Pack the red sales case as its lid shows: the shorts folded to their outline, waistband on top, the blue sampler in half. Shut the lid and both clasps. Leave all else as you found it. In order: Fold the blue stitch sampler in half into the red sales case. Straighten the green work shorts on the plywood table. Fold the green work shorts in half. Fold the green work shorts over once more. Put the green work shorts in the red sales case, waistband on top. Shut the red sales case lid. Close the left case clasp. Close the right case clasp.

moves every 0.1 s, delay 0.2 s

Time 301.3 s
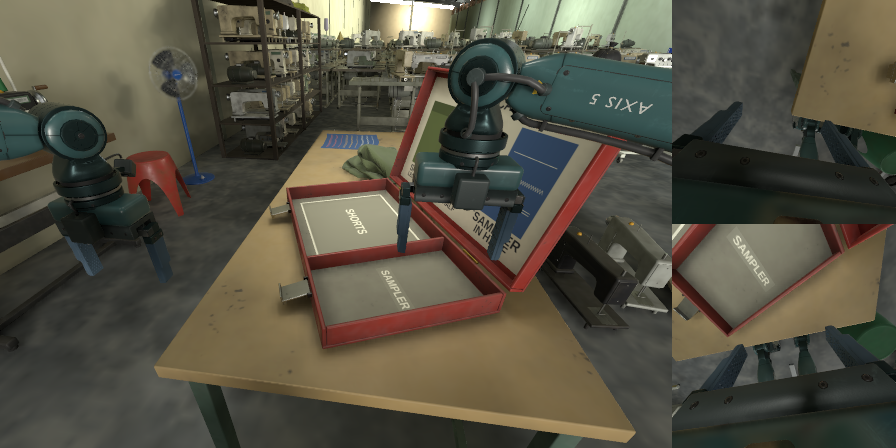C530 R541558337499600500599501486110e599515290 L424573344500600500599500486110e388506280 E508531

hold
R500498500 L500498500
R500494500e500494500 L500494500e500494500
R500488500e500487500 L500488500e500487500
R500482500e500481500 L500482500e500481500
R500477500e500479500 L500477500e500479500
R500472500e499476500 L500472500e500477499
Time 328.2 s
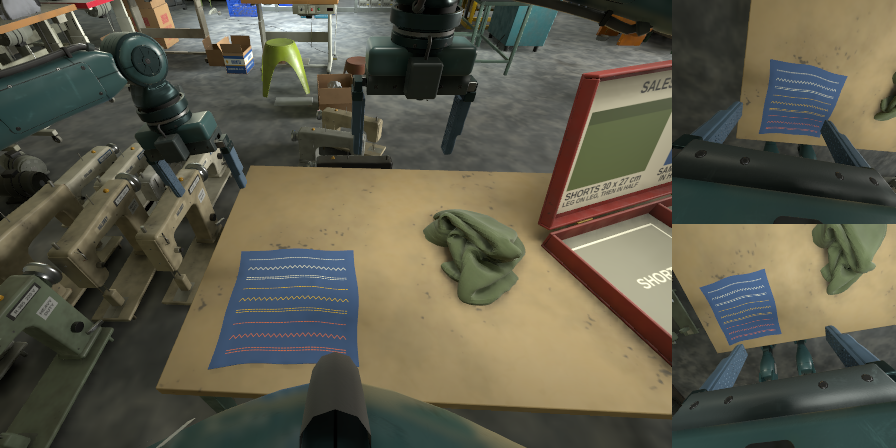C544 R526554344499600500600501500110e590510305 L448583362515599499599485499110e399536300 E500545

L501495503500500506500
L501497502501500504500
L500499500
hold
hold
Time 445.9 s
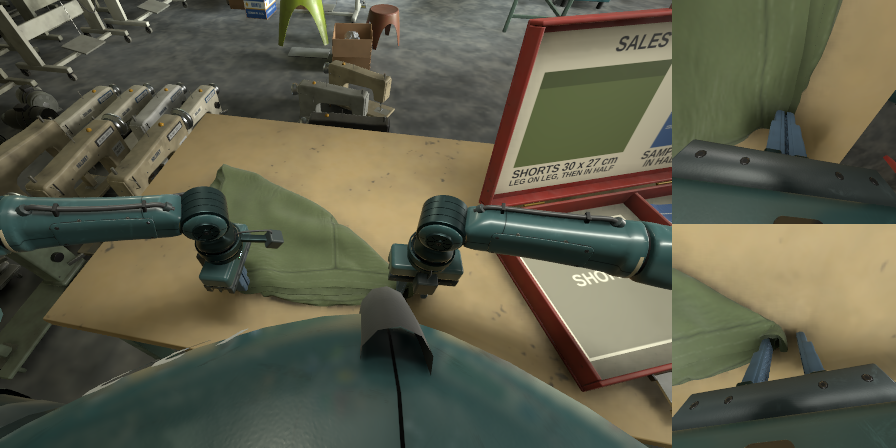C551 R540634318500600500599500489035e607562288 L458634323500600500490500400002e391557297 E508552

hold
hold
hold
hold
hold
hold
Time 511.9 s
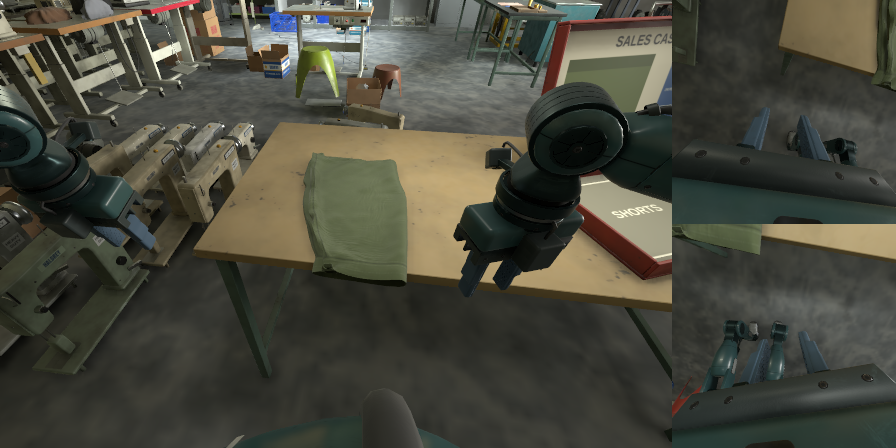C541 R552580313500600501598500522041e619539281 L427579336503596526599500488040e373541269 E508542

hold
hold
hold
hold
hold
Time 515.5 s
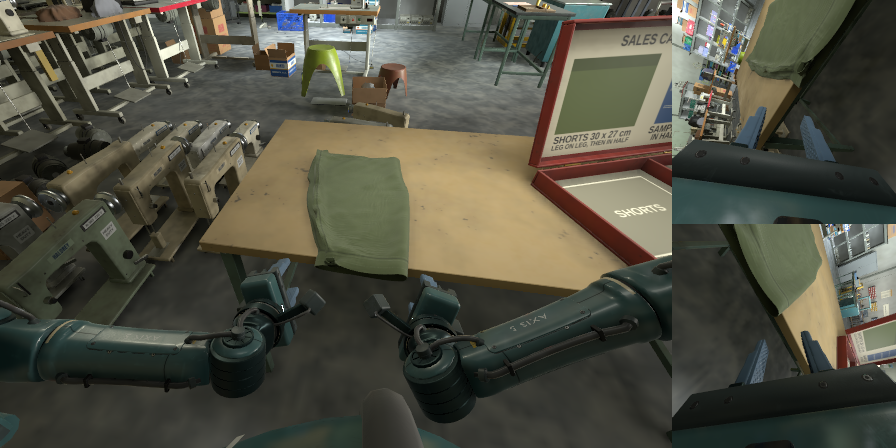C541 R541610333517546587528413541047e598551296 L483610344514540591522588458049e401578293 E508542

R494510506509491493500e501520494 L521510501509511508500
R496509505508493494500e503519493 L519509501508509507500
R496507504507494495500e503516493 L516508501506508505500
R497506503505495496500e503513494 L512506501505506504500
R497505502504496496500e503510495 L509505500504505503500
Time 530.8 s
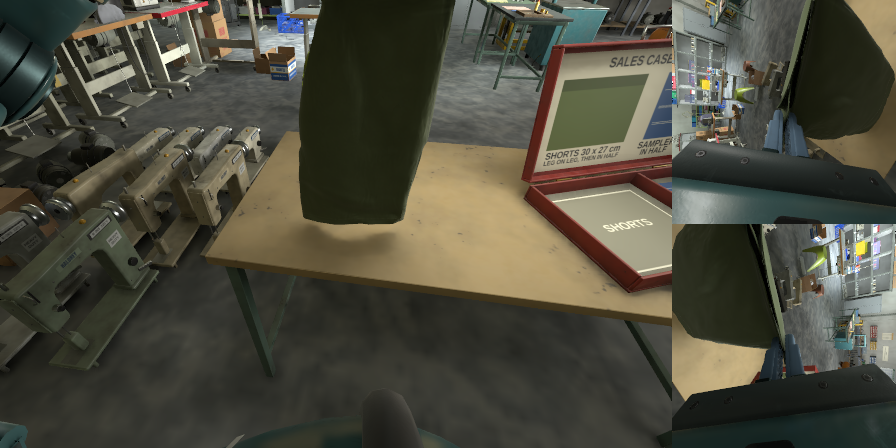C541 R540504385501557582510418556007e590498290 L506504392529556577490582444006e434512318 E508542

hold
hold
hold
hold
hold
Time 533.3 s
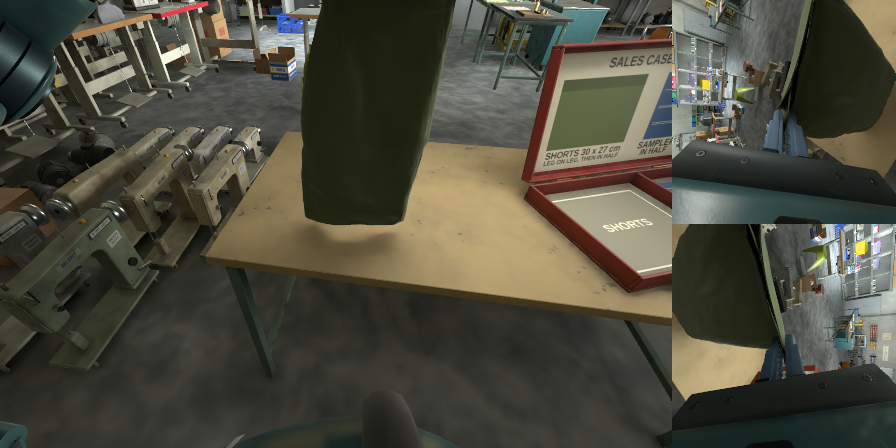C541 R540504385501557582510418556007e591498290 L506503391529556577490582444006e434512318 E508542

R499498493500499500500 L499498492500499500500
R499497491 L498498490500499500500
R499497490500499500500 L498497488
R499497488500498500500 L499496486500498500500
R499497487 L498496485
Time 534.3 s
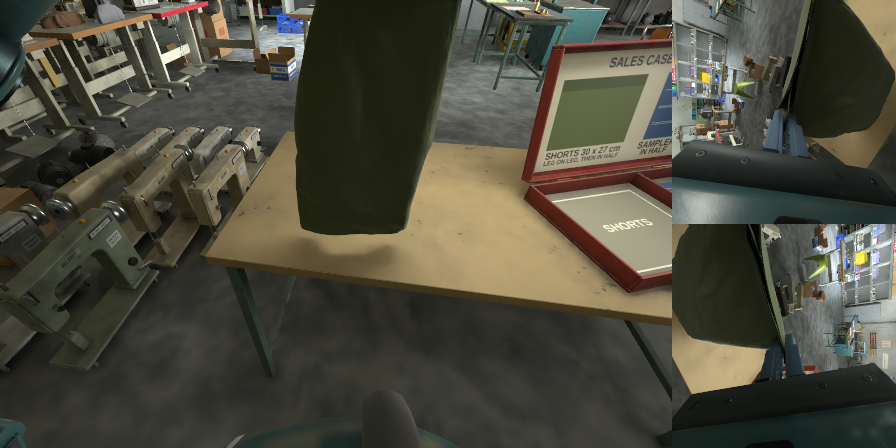C541 R539501374496557582507418557007e597497286 L504501378524557579493582443006e430510316 E508542

R498495483e507495491 L498496480500497500500
R499496483500498500500 L498496480499498500500
R498496483500497500500 L497495480499498500500
R498496483 L498495480500498500500
R498496484499498500500 L498496481500498500500
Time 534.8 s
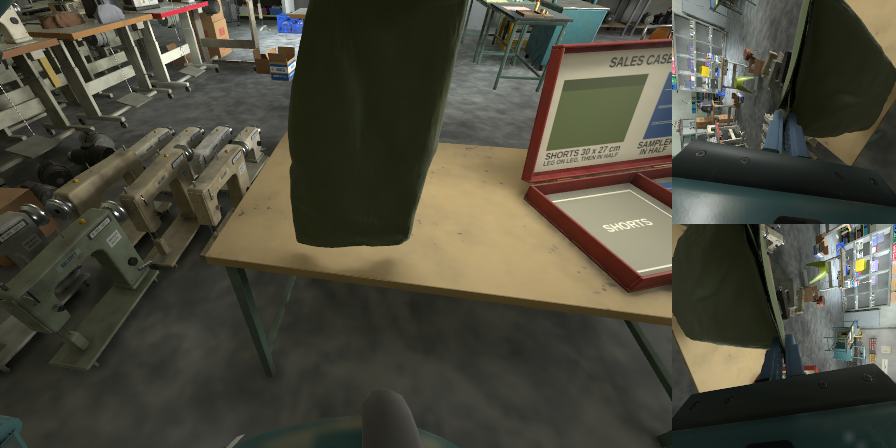C541 R538499364493556582505418557007e601495281 L503499368521557579495582443006e428507315 E508542

R498496486499498500500 L498497483500498500500e498492496
R498496487500498500500 L498496484500498500500
R499497488 L499497486500498500500
R499497489500498500500 L499497488
R499498491 L499498490500499500500
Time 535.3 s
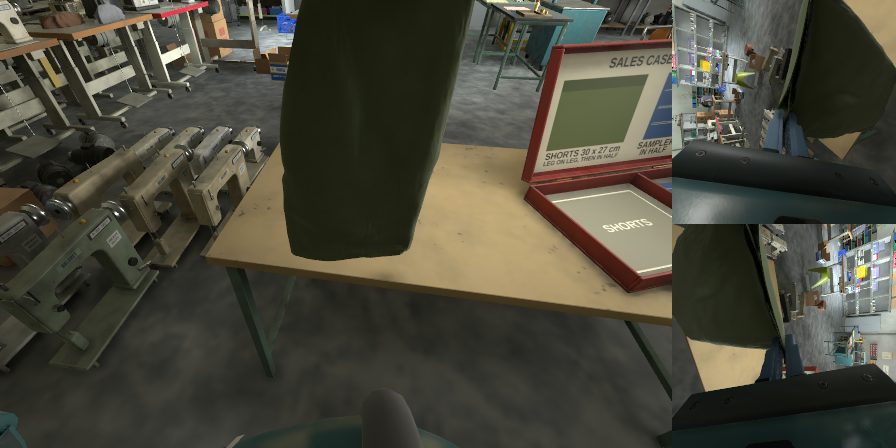C541 R537497357490557582503418557007e604495278 L502497358518557581497582443006e427504313 E508542

R499498492 L499498491
R499498494 L499498493499499500500
R499498496500499500500 L499498494499499501500
R499499497 L500499496
hold
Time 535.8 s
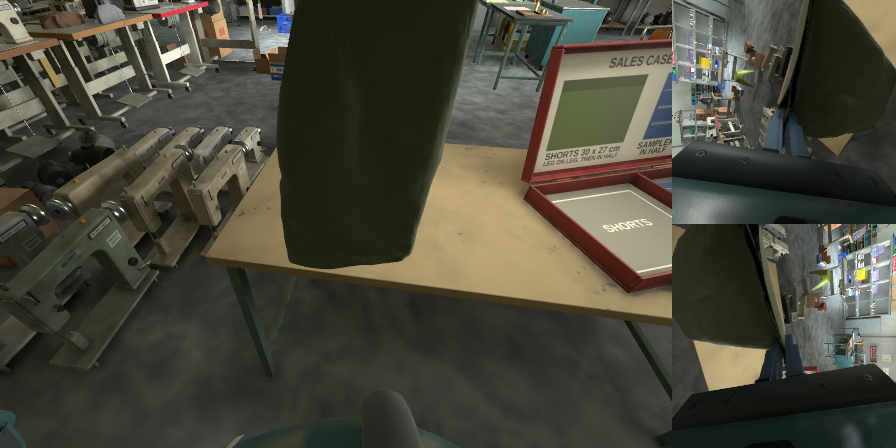C541 R537496352488557581502418557007e605494277 L501496353516557580498582442006e427502312 E508542

R500500499 L500500499
hold
hold
hold
hold
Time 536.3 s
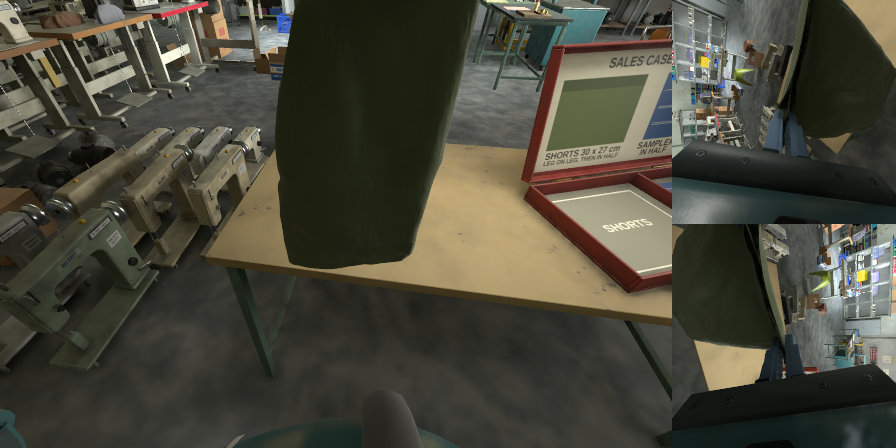C541 R537496352488557581501418557007e606494276 L501496353516557580498582442006e428502312 E508542

hold
hold
hold
hold
hold
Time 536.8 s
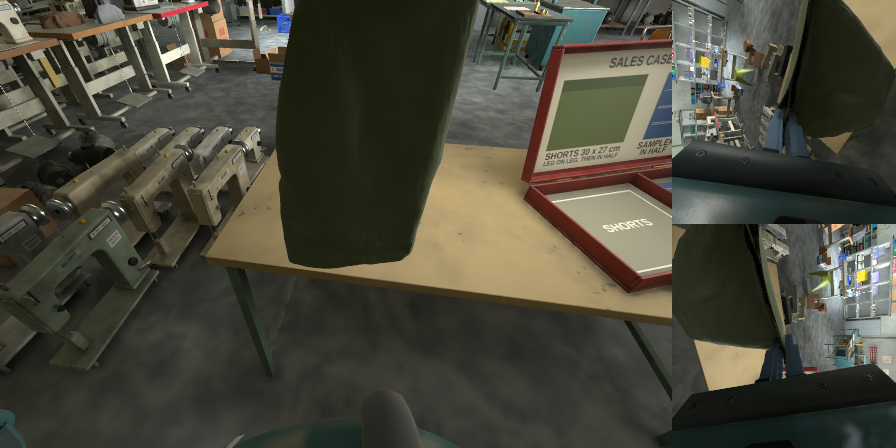C541 R537496352488557581501418557007e606494276 L501496353516557580498582442006e428502312 E508542

B501499500
B502496500
B503493501
B503490501
B504487501
B505485502
B506483502
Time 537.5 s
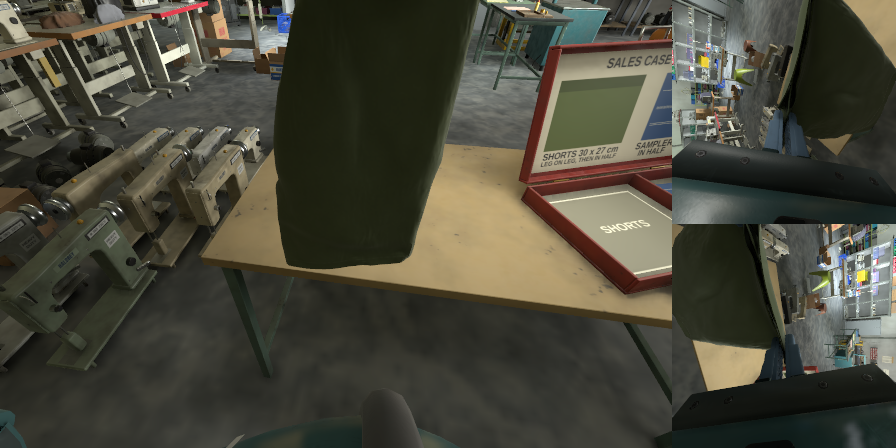C541 R537496352488557581501418558007e605494276 L501496353516557580498582442006e427502312 E508542

B507480502
B508478502
B508475503
B509473503
B510471503
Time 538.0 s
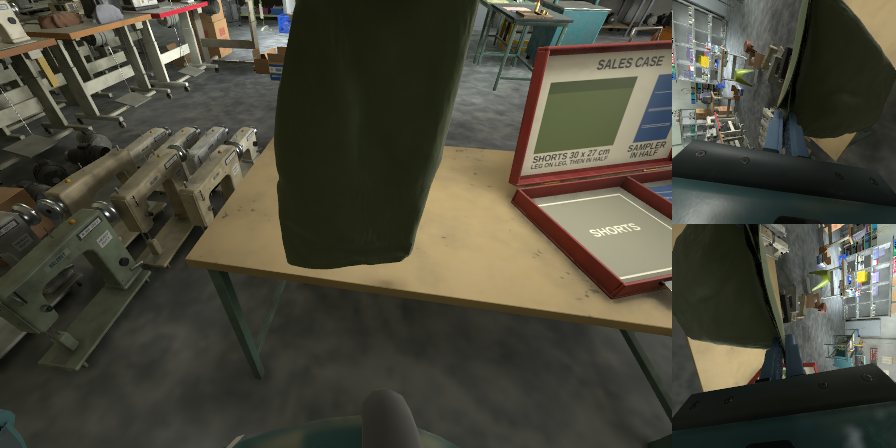C541 R537496352488557581501418557007e604494276 L501496353516557580498582442006e426502312 E508542

B511470503
B511468504
B511467504
B512465504
B512463504
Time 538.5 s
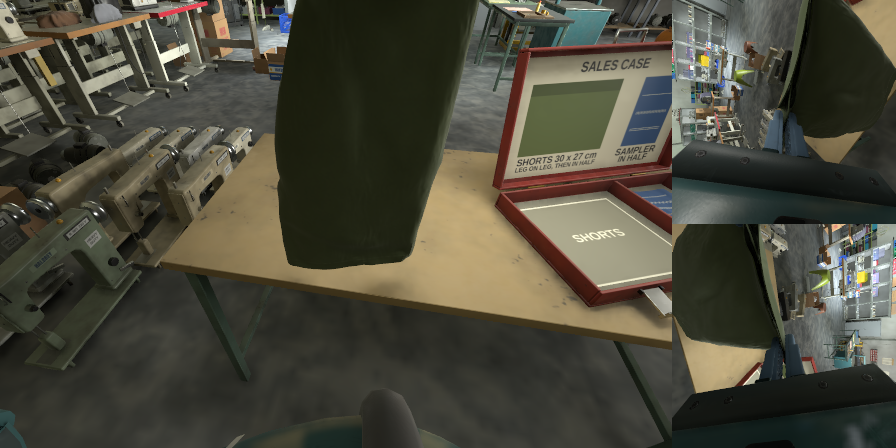C541 R537496352488557581501418558007e604494276 L501496353516557580498582442006e426502312 E508542

B513462504
B513462504
B514461505
B514460505
B514460504
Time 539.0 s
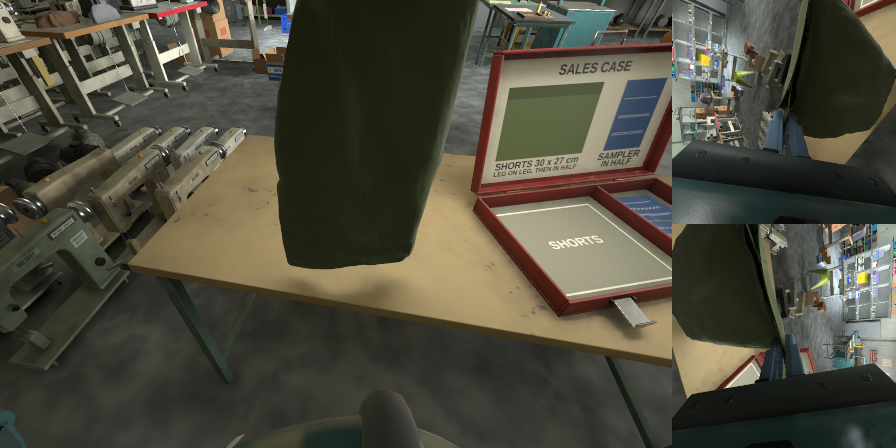C541 R537496352488557581501418557007e604494276 L501496353516557580498582442006e426502312 E508542

B514460504
B514460505
B514460505
B513460504
B513460504
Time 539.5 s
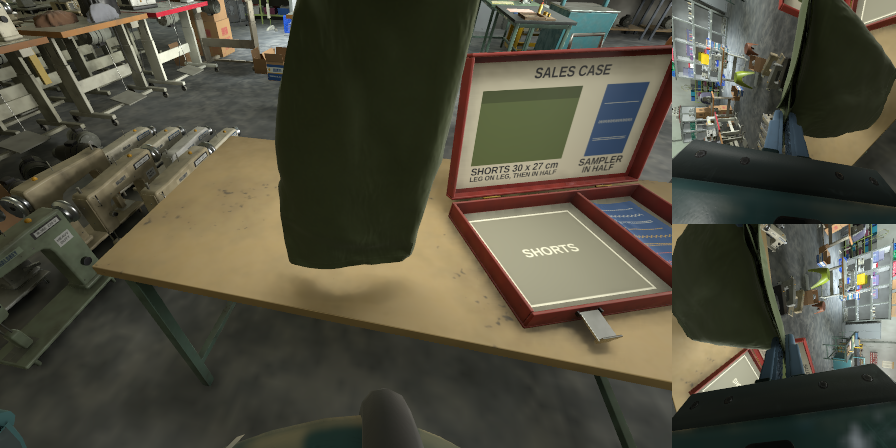C541 R537496352488557581501418557007e604494276 L501496353516557580498582442006e426502312 E508542

B513461504
B513462504
B513463504
B512464504
B512466504
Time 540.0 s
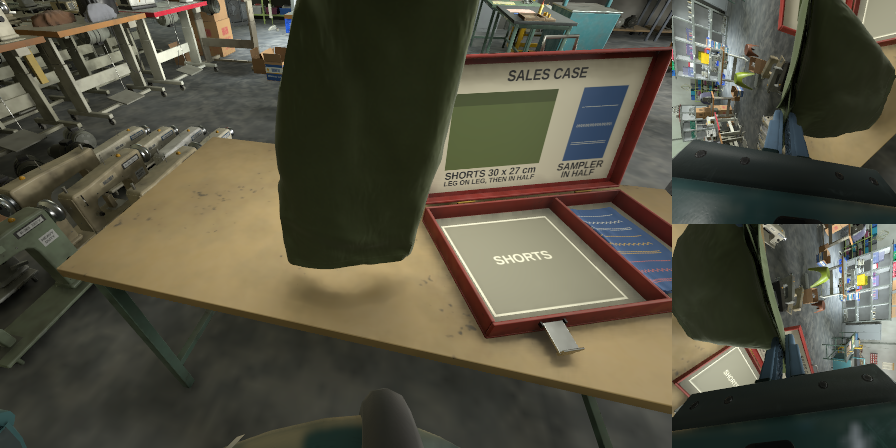C541 R537496352488557581501418557007e604494276 L501496353516557580498582442006e426502312 E508542

B511468504
B511469504
B510471503
B509473503
B508475503
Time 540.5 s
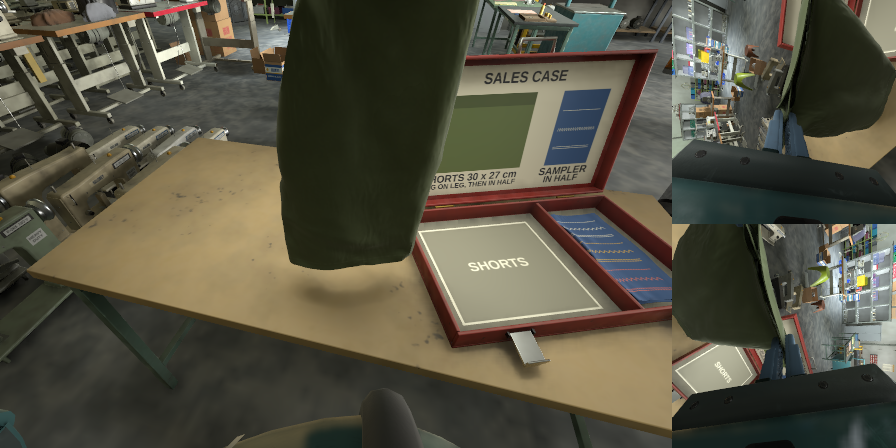C541 R537496352488557581501418557007e604494276 L501496353516557580498582442006e426502312 E508542

B508476503
B507479502
B507482502
B506484502
B505486501
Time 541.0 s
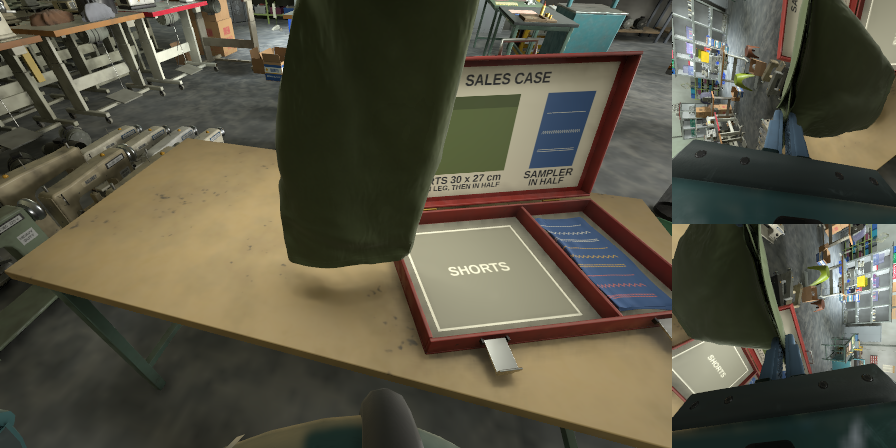C541 R537496352488557581501418558007e604494276 L501496353516557580498582442006e426502312 E508542

B503489501
B502492501
B502495501
hold
B501498500
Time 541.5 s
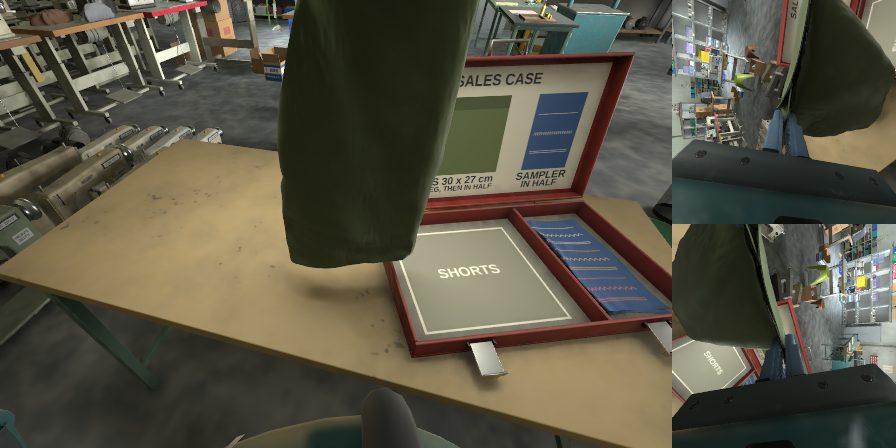C541 R537496352488557581501418557007e605494276 L501496353516557580498582442006e427502312 E508542

B503494500
B507488500
B511482501
B514476501
B517472501
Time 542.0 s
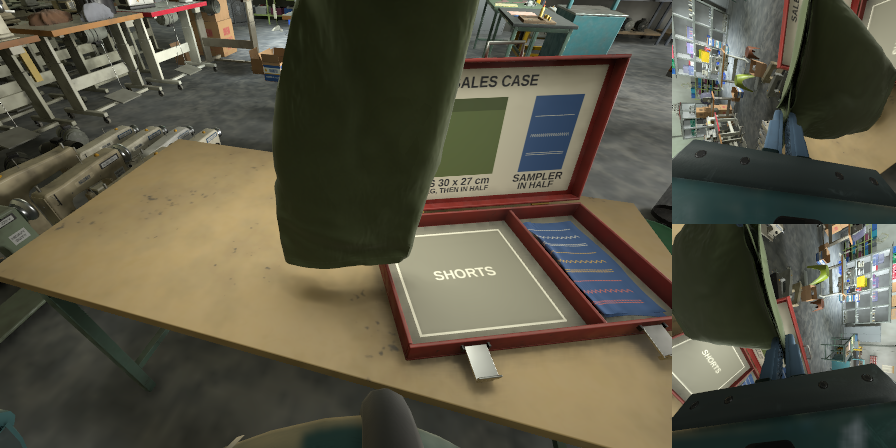C541 R537496352488557581501418557007e605494276 L501496353516557581498582442006e427502312 E508542

B519468501
B521466502
B522464502
B522464502
B521465502
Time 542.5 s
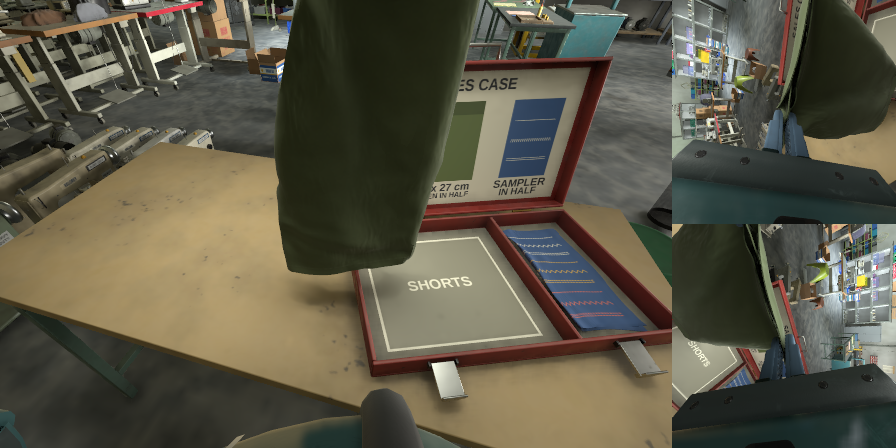C541 R537496352488557581501418557007e604494275 L501496353516557580498582442006e426502311 E508542

B520467501
B519469501
B517472501
B514476501
B511481501
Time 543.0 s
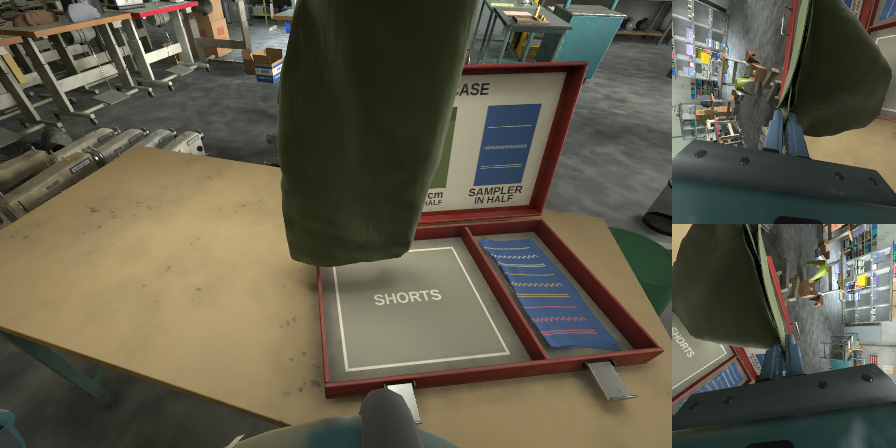C541 R537496352488557581501418557007e604494276 L501496353516557580498582442006e426502311 E508542

B508487501
B504494501
hold
hold
hold
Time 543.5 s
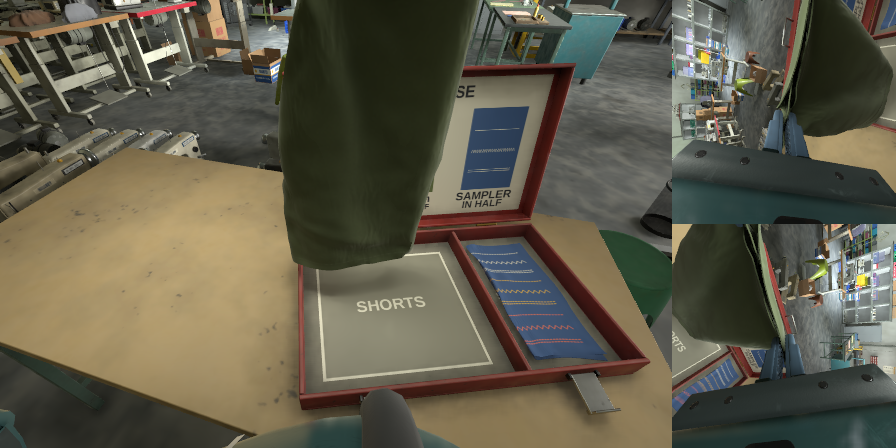C541 R537496352488557581501418558007e605494276 L501496353515557580498582442006e427502312 E508542

hold
hold
hold
hold
hold
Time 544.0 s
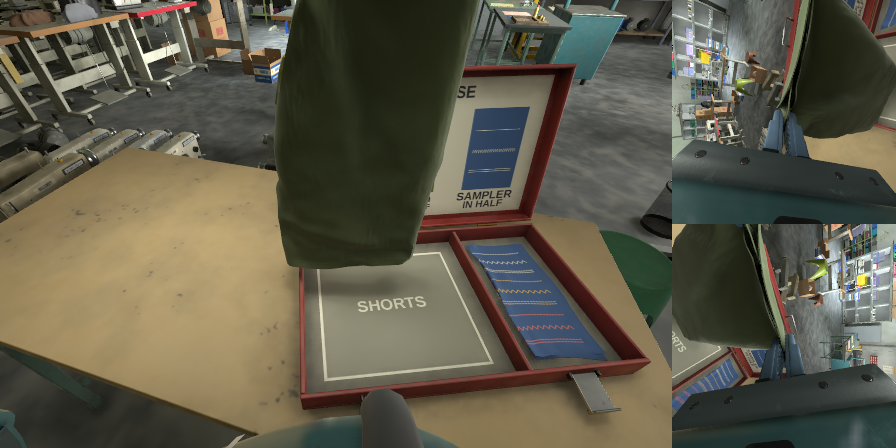C541 R537496352488557581501418557007e606494276 L501496353516557580498582442006e428502312 E508542

hold
hold
hold
hold
hold
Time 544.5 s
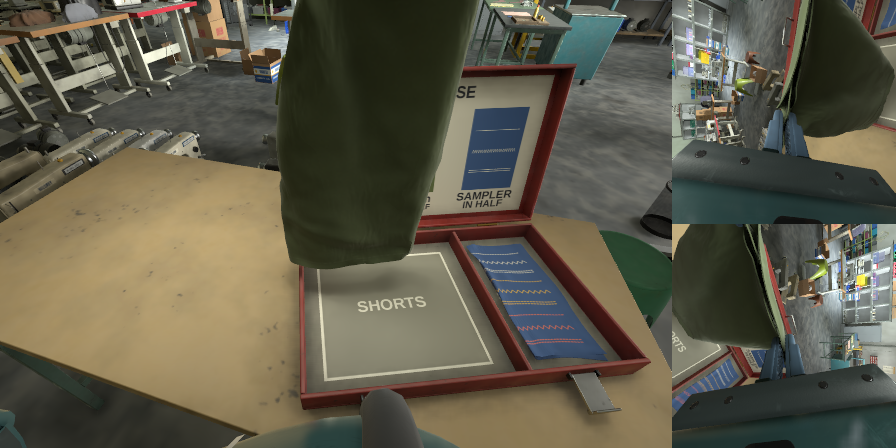C541 R537496352488557581501418557007e606494276 L501496353516557580498582442006e428502312 E508542

hold
hold
hold
hold
hold
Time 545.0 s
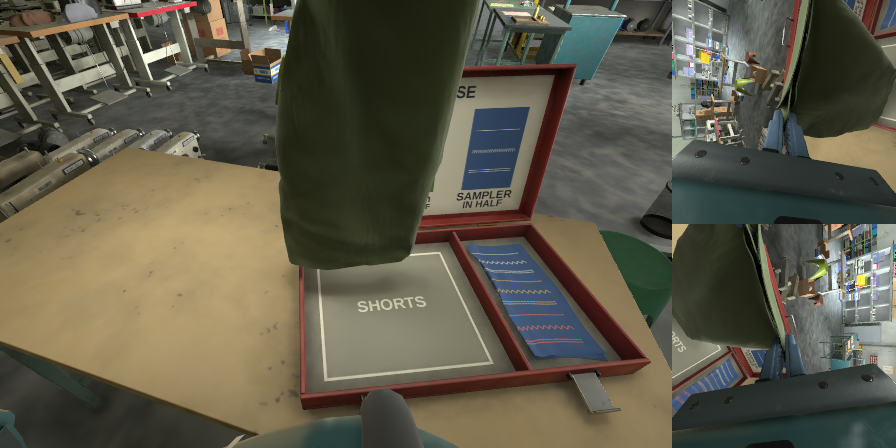C541 R537496352488557581501418557007e606494276 L501496353516557580498582442006e428502312 E508542

hold
hold
hold
hold
hold
